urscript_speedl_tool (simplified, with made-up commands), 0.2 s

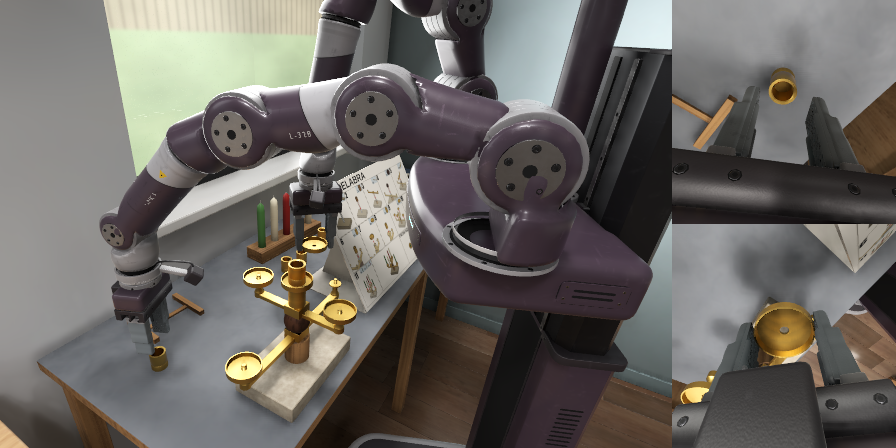R -26 389 702, 0 100 1, 97 0 25, 53. L -304 508 541, 0 100 0, -10 0 -100, 44. Base. Camera 582, 2 44 90, 100 -5 0

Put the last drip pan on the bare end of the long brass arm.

right: speedl(in_tool([-0.094, 0.116, 0.120, 0.00, 0.00, 0.00]), a=5)
right: rq_move(138)
left: speedl(in_tool([0.000, 0.000, 0.000, 0.00, 0.00, 0.00]), a=5)
left: rq_move(135)
set_base([0.000, 0.000, 0.00])
